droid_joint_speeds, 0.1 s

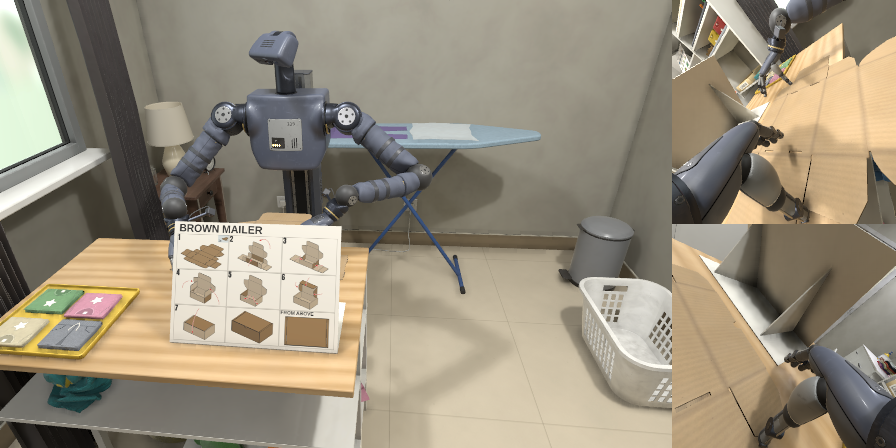R joints 31 37 -34 96 45 -51 2, 617 -186 26, 21 12 -97, 85 47 24, 96, tips 15 -12 123, 21 106 124, 4 106 125, -13 107 122, -28 104 102. L joints 24 54 -46 122 57 -44 -5, 442 118 25, 14 -20 -97, -55 80 -24, 96, tips 15 12 123, 21 -106 124, 4 -106 125, -13 -107 122, -28 -104 102. Torso joints 620. Base. Camera 1597 385 745, -87 -13 -47, -12 99 -3

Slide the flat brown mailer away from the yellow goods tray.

[0.02, 0.00, -0.02, 0.00, 0.02, -0.01, -0.03, 0.00, 0.000, 0.000, 0.000, 0.000, 0.000, 0.000, 0.000, 0.000, 0.000, 0.000, 0.000, 0.000, 0.000, 0.000, 0.000, -0.02, 0.00, 0.02, 0.01, -0.04, 0.00, 0.05, 0.00, 0.000, 0.000, 0.000, 0.000, 0.000, 0.000, 0.000, 0.000, 0.000, 0.000, 0.000, 0.000, 0.000, 0.000, 0.000, 0.000, 0.000, 0.000, 0.00]
